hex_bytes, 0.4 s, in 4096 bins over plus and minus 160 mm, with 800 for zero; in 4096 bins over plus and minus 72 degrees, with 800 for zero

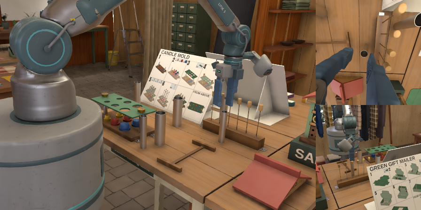R 272 362 1081, -1 100 -1, 88 1 48, 41. Base. Camera 522, 1 33 94, 100 -3 0

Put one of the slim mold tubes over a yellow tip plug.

7EF8178588008008008C3800800800
